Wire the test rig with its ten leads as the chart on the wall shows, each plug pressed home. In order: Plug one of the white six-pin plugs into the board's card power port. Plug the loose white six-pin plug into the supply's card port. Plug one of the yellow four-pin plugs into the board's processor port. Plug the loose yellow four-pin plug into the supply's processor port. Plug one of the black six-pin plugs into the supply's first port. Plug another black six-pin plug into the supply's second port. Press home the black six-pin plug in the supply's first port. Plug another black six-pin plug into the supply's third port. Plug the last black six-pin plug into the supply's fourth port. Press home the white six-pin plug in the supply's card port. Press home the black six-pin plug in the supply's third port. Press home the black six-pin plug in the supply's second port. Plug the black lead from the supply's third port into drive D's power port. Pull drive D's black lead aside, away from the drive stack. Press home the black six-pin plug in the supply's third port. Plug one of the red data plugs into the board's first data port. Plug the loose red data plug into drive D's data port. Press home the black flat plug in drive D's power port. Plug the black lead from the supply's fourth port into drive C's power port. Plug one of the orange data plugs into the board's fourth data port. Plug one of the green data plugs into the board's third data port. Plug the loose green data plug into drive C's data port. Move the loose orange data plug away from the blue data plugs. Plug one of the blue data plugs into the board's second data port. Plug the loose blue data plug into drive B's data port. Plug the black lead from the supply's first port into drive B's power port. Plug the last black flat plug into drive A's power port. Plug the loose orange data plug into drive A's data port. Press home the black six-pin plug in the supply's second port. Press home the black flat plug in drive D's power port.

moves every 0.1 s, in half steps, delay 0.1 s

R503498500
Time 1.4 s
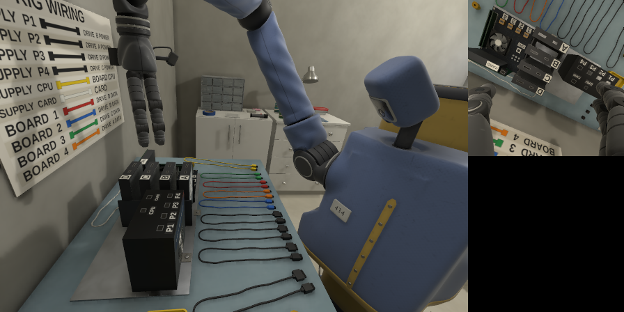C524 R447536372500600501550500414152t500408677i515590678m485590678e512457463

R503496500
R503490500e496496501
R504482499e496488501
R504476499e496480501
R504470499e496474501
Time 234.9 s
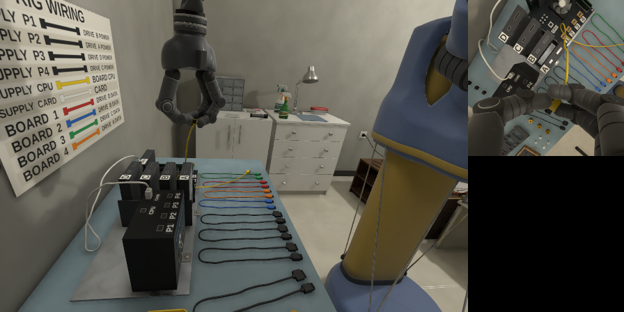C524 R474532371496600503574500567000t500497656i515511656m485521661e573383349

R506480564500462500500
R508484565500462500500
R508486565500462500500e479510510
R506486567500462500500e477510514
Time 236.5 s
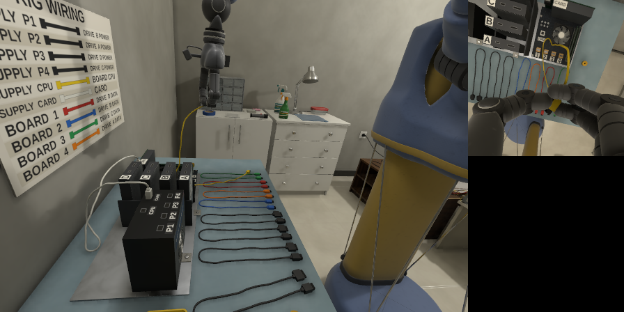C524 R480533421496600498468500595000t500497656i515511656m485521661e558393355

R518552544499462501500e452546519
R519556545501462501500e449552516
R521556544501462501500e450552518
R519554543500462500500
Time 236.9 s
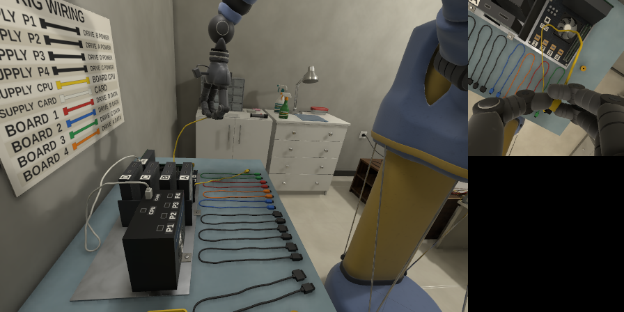C524 R484545430496600497443500582000t500497656i515511656m485521661e550401359

R518556544500462500500
R518556544500462500500
R521556544500462500500e449576514
R521556544500462503500e446590508
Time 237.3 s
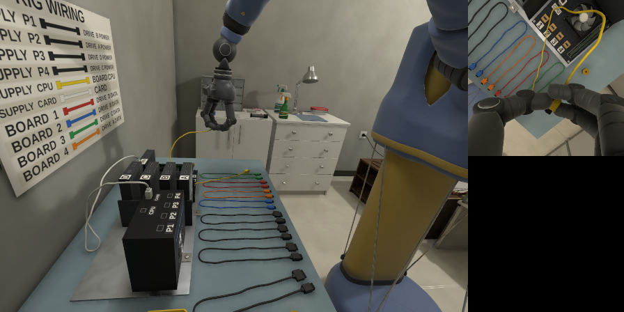C524 R487558439497600496422501562000t500497656i515511656m485521661e540412362

R518556544500464503500e450584515
R518556544500464500500e456570529
R521558544500462500500e460564536
R522560546500462500500e463566536
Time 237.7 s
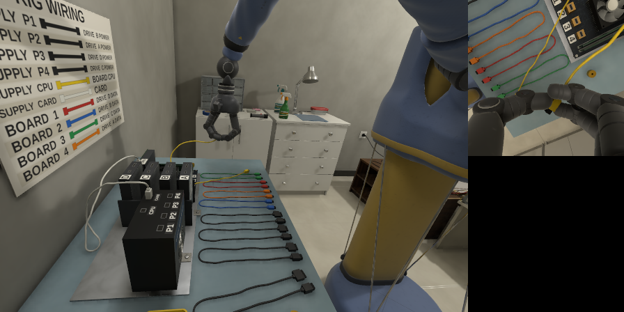C524 R491571449498600495407500538000t500497656i515511656m485521661e531428365

R522564546500464500500e464568541
R524568544499472501500
R526568541500480503500
R524560536501490501500e474566528
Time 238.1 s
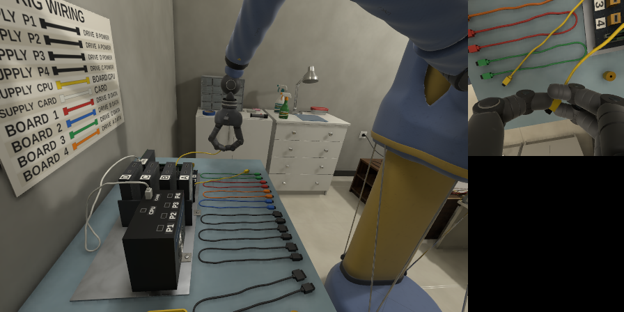C524 R495586458499600494401500514000t500497656i515511656m485521661e523441373

R519548526e479570512
R518540521e482576504
R518534519e484570504
R515530519e487562507
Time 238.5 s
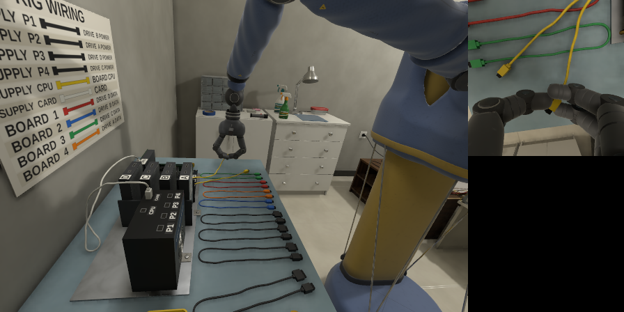C524 R499597464499600495401500512000t500497656i515511656m485521661e519455376

R515528519e489560508
R514526517e490558510
R513518516500498500500e493546507
R511510511e496536504
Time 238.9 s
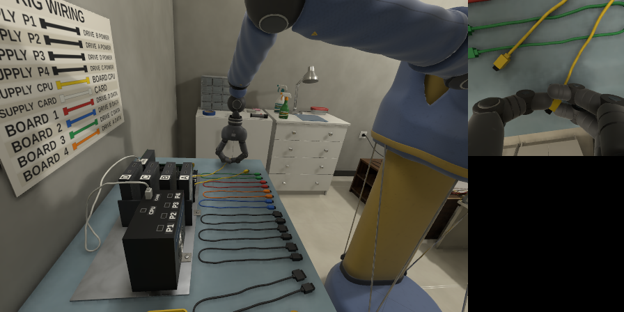C524 R502603468500600495401500511000t500497656i515511656m485521661e517468376

R510504510e496536504
R510502510e497532503
R511504511e497536506
R511506511e497540508
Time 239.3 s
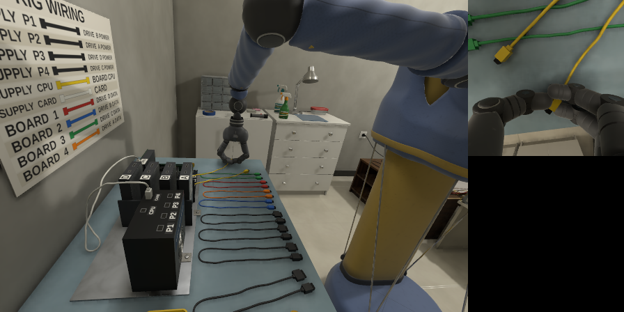C524 R504605470500600495401500511000t500497656i515511656m485521661e516474376

R507500510e497526503
R506500506
hold
hold
